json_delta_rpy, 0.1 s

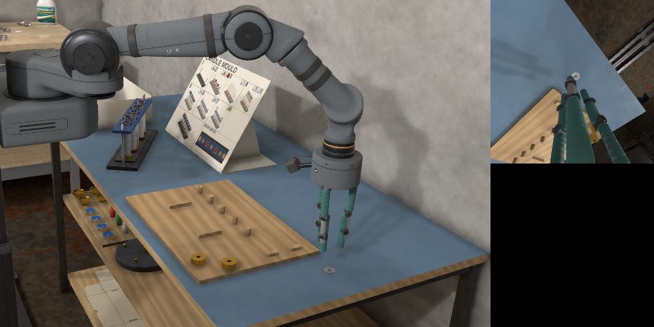R 551 -371 65, 0 0 -100, -3 -100 0, 36. Base. Camera -216 -1286 693, 48 80 -37, 87 -50 5

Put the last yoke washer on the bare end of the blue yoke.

{"base": {"forward": 0.1, "left": -6.3, "turn_left": 0.0}}
